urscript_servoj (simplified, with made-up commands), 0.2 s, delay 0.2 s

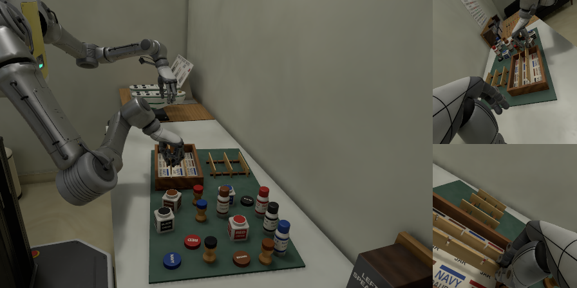R joints 25 33 -64 120 -2 -95 87, 510 -120 104, 2 1 -100, 97 -24 2, 0, tips 17 41 135, 26 55 136, 7 57 135, -12 42 66. L joints 24 56 -20 110 84 -75 -34, 573 310 211, 0 0 -100, -34 94 0, 60, tips 12 -13 134, 26 -89 136, 7 -89 135, -11 -44 71. Torso joints 819. Base. Camera 310 -1050 636, 33 84 -43, 94 -34 7
right: servoj([0.4322, 0.5828, -1.1186, 2.0963, -0.0362, -1.6542, 1.5099])
right: rq_move(255)
right: set_thumb([0.017, 0.041, 0.135])
right: set_index([0.026, 0.055, 0.136])
right: set_middle([0.007, 0.057, 0.135])
right: set_ring([-0.012, 0.042, 0.066])
left: servoj([0.4227, 0.9759, -0.3442, 1.9254, 1.4646, -1.3045, -0.5884])
left: rq_move(108)
left: set_thumb([0.012, -0.013, 0.134])
left: set_index([0.026, -0.089, 0.136])
left: set_middle([0.007, -0.089, 0.135])
left: set_ring([-0.011, -0.044, 0.071])
set_torso([0.819])
set_base([0.000, 0.000, 0.0000])

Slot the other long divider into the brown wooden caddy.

right: servoj([0.4060, 0.5880, -1.1162, 2.0786, -0.0586, -1.6030, 1.5300])
right: set_thumb([0.017, 0.062, 0.126])
right: set_index([0.024, 0.049, 0.134])
right: set_middle([0.006, 0.050, 0.132])
left: set_thumb([0.013, -0.013, 0.134])
left: set_index([0.026, -0.089, 0.135])
left: set_ring([-0.011, -0.044, 0.072])
set_base([0.000, 0.000, 0.0005])
